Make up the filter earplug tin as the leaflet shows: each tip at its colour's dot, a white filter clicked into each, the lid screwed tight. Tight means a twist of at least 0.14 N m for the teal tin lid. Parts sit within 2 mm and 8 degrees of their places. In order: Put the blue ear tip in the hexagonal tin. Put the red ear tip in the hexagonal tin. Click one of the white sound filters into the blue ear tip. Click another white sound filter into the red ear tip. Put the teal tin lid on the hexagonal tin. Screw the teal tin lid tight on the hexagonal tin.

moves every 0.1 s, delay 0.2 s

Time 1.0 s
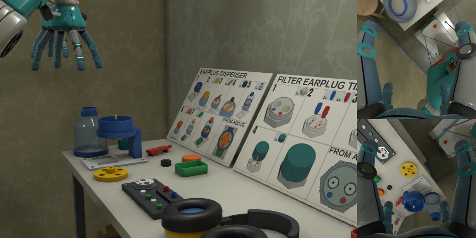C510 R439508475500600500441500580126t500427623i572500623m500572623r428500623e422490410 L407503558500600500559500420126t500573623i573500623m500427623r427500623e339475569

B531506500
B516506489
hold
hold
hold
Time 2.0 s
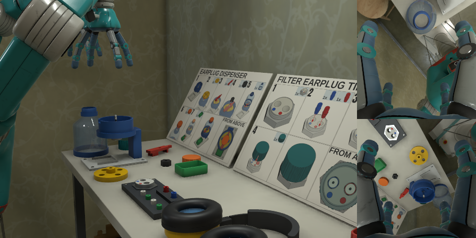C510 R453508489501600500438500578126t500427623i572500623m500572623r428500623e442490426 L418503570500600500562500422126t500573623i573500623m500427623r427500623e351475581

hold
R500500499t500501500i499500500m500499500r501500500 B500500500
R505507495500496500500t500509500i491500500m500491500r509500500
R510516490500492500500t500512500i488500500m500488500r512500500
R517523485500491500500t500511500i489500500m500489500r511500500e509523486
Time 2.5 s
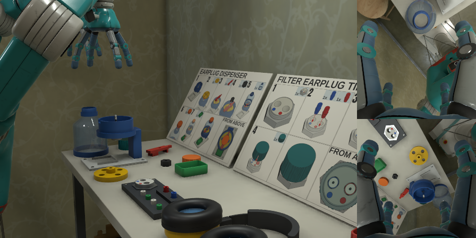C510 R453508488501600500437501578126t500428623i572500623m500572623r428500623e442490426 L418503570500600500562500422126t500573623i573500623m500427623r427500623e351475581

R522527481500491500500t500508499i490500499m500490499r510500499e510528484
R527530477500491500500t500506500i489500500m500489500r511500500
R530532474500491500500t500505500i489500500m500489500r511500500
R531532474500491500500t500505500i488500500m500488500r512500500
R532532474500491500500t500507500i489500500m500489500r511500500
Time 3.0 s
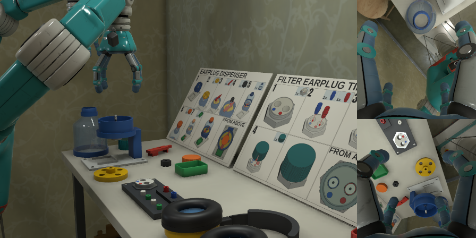C510 R465523479500600500425500566097t500444623i554500623m500554623r446500623e446502418 L418503570500600500562500422126t500573623i573500623m500427623r427500623e351475581

R532532473500491499500t500508500i489500500m500489500r511500500
R531532473500491499500t500508500i488500500m500488500r512500500
R530531475500491500500t500508500i488500500m500488500r512500500
R528530477500491500500t500509500i488500500m500488500r512500500
R523528480500491499500t500512500i487500500m500487500r513500500
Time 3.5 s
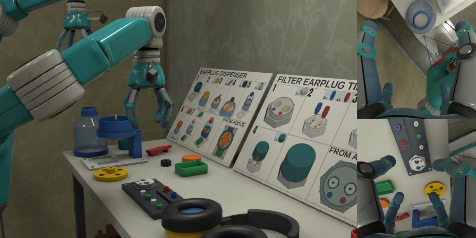C510 R483541465500600500415500553070t500454623i538500624m500538624r462500623e445514410 L418503570500600500562500422126t500573623i573500623m500427623r427500623e351475581

R519525483500491499500t500512500i487500500m500487500r513500500
R514522487500491500500t500512500i491500500m500491500r509500500
R510518491500491500500t500513499i494500499m500494499r506500499
R507514494500493499500t500513500i496500500m500496500r504500500
R504510496500496499500t500503499i493500498m500493498r507500498
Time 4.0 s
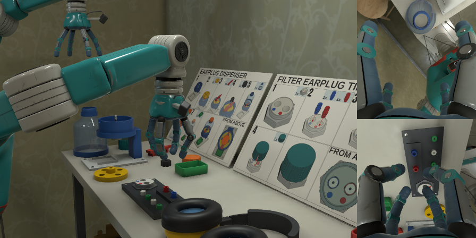C510 R494555456499600500407499537037t500471623i521500624m500521624r479500624e444519406 L418503570500600500562500422126t500573623i573500623m500427623r427500623e351475581

R501505498500498500500t500508496i483500492m500483492r517500492
Rt500502500i497500499m500497499r503500499
Rt500509497i491500496m500492496r508500496
Rt500498502i508500504m500508504r492500504
Rt500499501i507500503m500507503r493500503
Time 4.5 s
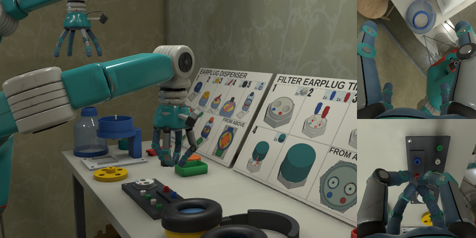C510 R496559455500600500405500532015t500482622i510500620m500510620r490500620e443520406 L418503570500600500562500422126t500573623i573500623m500427623r427500623e351475581

Rt500497502
R499497499
hold
hold
hold
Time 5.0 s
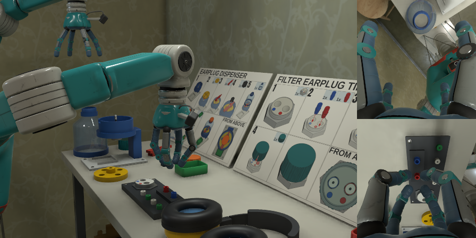C510 R496559455500600500405500532022t500482623i517500623m500517623r483500623e443520406 L418503570500600500562500422126t500573623i573500623m500427623r427500623e351475581

R500507497500499499500
R500516495
R500523495
R500524497
R500522499501499500500
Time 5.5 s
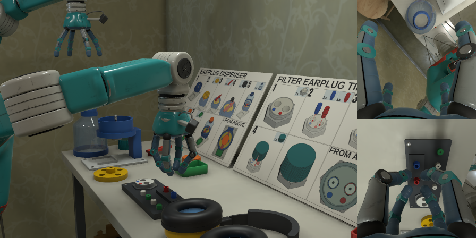C510 R496564453501600500405501531023t500481623i517500623m500517623r483500623e442521405 L418503570500600500562500422126t500573623i573500623m500427623r427500623e351475581

R500518499
R499514499
R499509499
R499504500
hold
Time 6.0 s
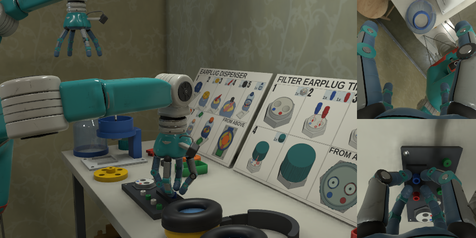C510 R496574453500600501405500530023t500481623i517500623m500517623r483500623e442522403 L418503570500600500562500422126t500573623i573500623m500427623r427500623e351475581

R500499500
hold
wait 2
R499499500t500505500i495500500m500496500r505500500
hold
R500500500i495500500m500495500
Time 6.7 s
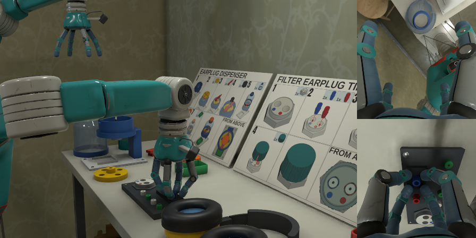C510 R496575453501600501405500530022t500482623i517500623m500517623r483500623e442522403 L418503570500600500562500422126t500573623i573500623m500427623r427500623e351475581

R500499500t500505500i496500500m500495500r504500500
Rt500503499i495500498m500496498r505500498
Rt500502500i498500500m500497500r502500500
Rt500502499i495500498m500495498r504500498
R499498500t500506497i490500495m500490495r510500495
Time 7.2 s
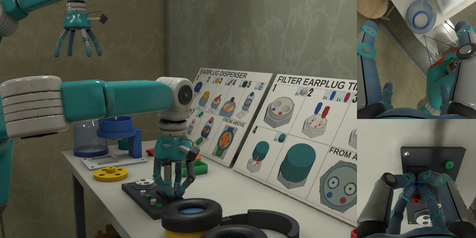C510 R496576453500600501405500530010t500488623i512500623m500512623r488500623e442522404 L418503570500600500562500422126t500573623i573500623m500427623r427500623e351475581

R499491500t500510494i485500491m500485491r515500491
R498483501t500509495i487500492m500488493r513500493
R493479508t500508496i488500493r511500494
R486479518t500508496i487500493r512500493
R478483529m500488493
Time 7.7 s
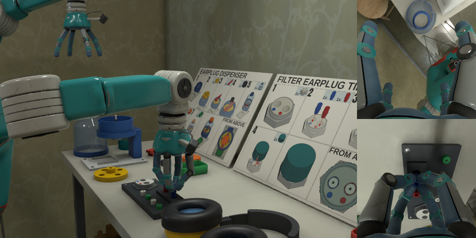C510 R495571454501600501405500530007t500490622i510500622m500510622r490500622e442522404 L418503570500600500562500422126t500573623i573500623m500427623r427500623e351475581

R473489535r513500493
R473495535
R475499531
R479501526500500500500
R483502521m500489494r512499494
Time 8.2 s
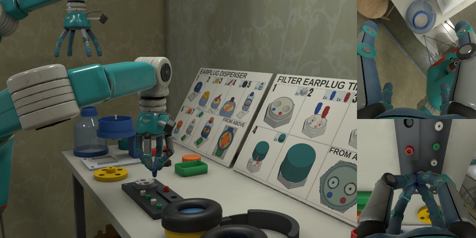C510 R483566470501600500405501530007t500490622i510500622m500509622r490500622e444519407 L418503570500600500562500422126t500573623i573500623m500427623r427500623e351475581

R489504514
R494505508
R497504502
Ri488499494m500490495
hold
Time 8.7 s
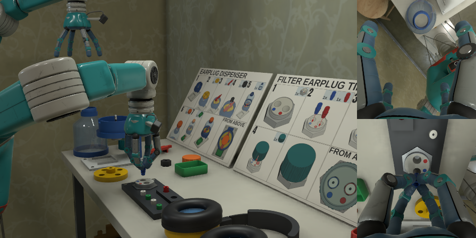C510 R477568479501600500405501530007t500490622i510500622m500509622r490500622e447516411 L418503570500600500562500422126t500573623i573500623m500427623r427500623e351475581

R500498500t500507496i488499494r511499494
R500500500i489499493r511499494
R499507500i489499493r510499494
R499514500i489499494m500490495r510499495
R499514500
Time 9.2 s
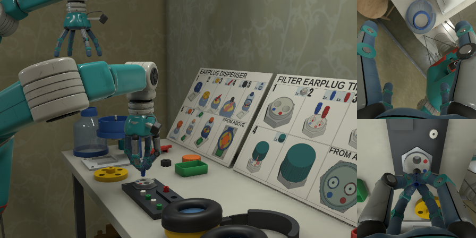C510 R477569479501600500405501530007t500490622i510500622m500510622r490500622e447516411 L418503570500600500562500422126t500573623i573500623m500427623r427500623e351475581

R499511500i489499494m500490494r511499494
R499505499
hold
hold
Ri488499494r512499494
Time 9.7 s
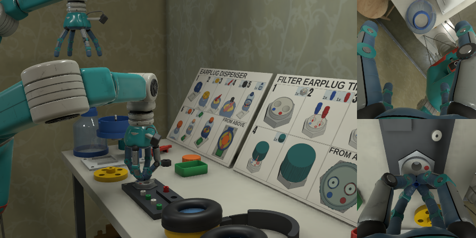C510 R477575479501600500405501530007t500490622i510500622m500510622r490500622e448517411 L418503570500600500562500422126t500573623i573500623m500427623r427500623e351475581

Rt500506497i491499495m500492496r509499495
R500499500t500502499i497500499m500497499r503500499
R500500500t500499500i501500500m500501500r499500500
Rt500498500i502500500m500502500r498500500
R499497499t500497500i503500500m500503500r497500500
R499492499t500496500i504500500m500504500r496500500
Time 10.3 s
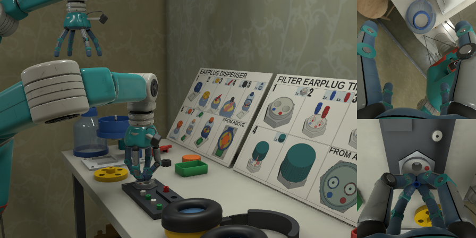C510 R477575479501600500405501530009t500488622i511500623m500511623r489500623e448517411 L418503570500600500562500422126t500573623i573500623m500427623r427500623e351475581

R501487498
R507486492t500497500i504500500m500504500r496500500
R514488484
R519492477
R522497473t500499501m500502501
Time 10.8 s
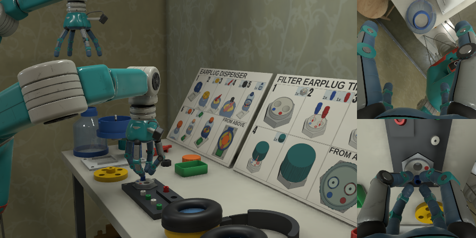C510 R479571476501600500405501530018t500484622i516500623m500516622r484500623e447517410 L418503570500600500562500422126t500573623i573500623m500427623r427500623e351475581

R522501474i501500501
R519503478
R514507484r499500500
R509510489
R504511494
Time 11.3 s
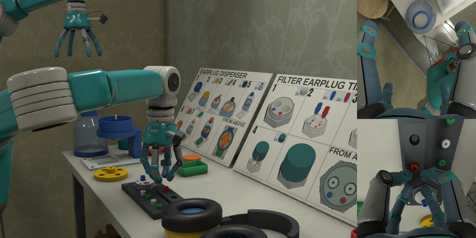C510 R490571464501600501405500530022t500482623i518500623m500518623r483500623e444520406 L418503570500600500562500422126t500573623i573500623m500427623r427500623e351475581

R500509498
R499504500
hold
hold
R499499500t500505500i495500500m500496500r503500501
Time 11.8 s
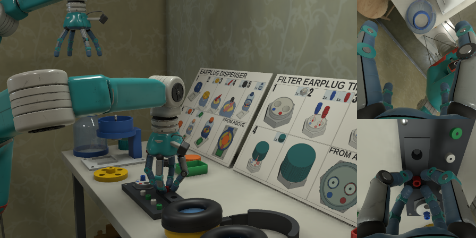C510 R492576462501600500405501530022t500482623i518500624m500518623r482500623e444520406 L418503570500600500562500422126t500573623i573500623m500427623r427500623e351475581

R499500500i494500500m500495500r504500501
Rt500506500i494500500m500495500
Ri495500500m500495500r506500500
Rt500504498i494500497m500495497r506500497
R500499500t500508496i489500494m500489494r512500494
Rt500509495i487500493m500488493r512500493
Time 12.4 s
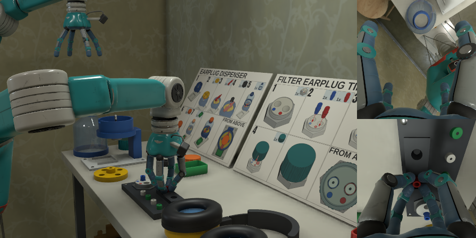C510 R491576462501600500405501530011t500488624i512500624m500513624r486500624e444520406 L418503570500600500562500422126t500573623i573500623m500427623r427500623e351475581

R500497500t500507496i490500494m500490495r509500495
R499491500t500506497i490500495
R498484501
R494479504
R489477509
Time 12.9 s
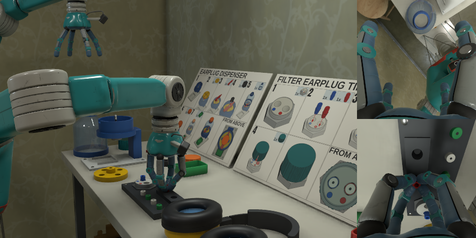C510 R492575462501600500405501530007t500490622i509500622m500511622r489500622e444520406 L418503570500600500562500422126t500573623i573500623m500427623r427500623e351475581

R483482516
R478490521i491500495m500492496r508500496
R479497520
R482501516
R488505509r507500497
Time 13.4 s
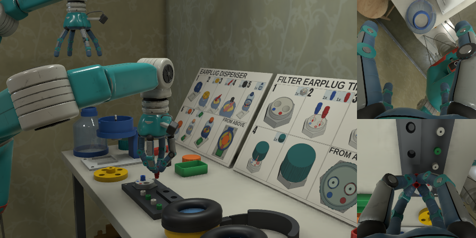C510 R485566468501600500405501530007t500490623i510500623m500511622r489500622e444519407 L418503570500600500562500422126t500573623i573500623m500427623r427500623e351475581

R494506505
R498504502
R499501500
hold
hold
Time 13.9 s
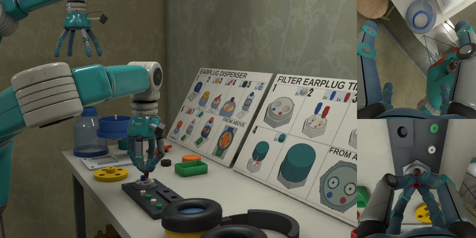C510 R479568474501600500405501530007t500490623i509500622m500511622r489500622e446518408 L418503570500600500562500422126t500573623i573500623m500427623r427500623e351475581

hold
Ri492500496m500493497
R499503499
R499511499
R500515499
R500513500
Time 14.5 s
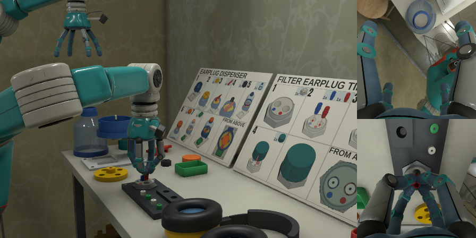C510 R479570473501600500405501530007t500490623i510500622m500511622r489500622e445518408 L418503570500600500562500422126t500573623i573500623m500427623r427500623e351475581

R499507500
R499502500i493500496r507500497
hold
hold
Rt500504498i494500498m500495498r505500498
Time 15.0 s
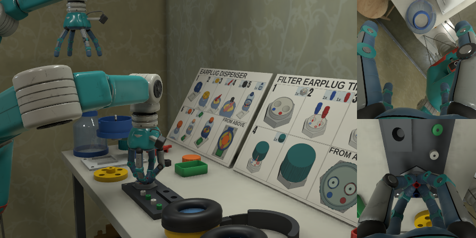C510 R479575473501600500405501530007t500490623i510500622m500511622r489500623e446519408 L418503570500600500562500422126t500573623i573500623m500427623r427500623e351475581

R499500500t500501499i498500499m500498499r502500499
R499499500t500499500i501500500m500501500r499500500
R500498499t500498500i502500500m500502500r498500500
R500493499t500497500i503500500m500503500r497500500
R499487498500501500500t500497500i504500500m500504500r496500500
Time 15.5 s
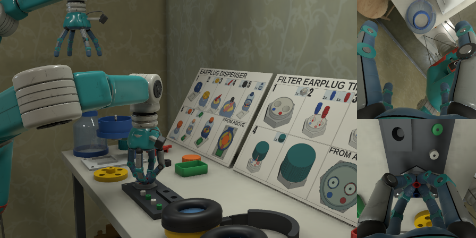C510 R479575473501600500405501530010t500489623i511500623m500512623r488500623e446519408 L418503570500600500562500422126t500573623i573500623m500427623r427500623e351475581

R498485491500503500500t500497500m500503500r497500500
R498488482500506499500t500497500i503500500
R498497476500507499500i502500500
R498506476500506500500
R498513483500506501500
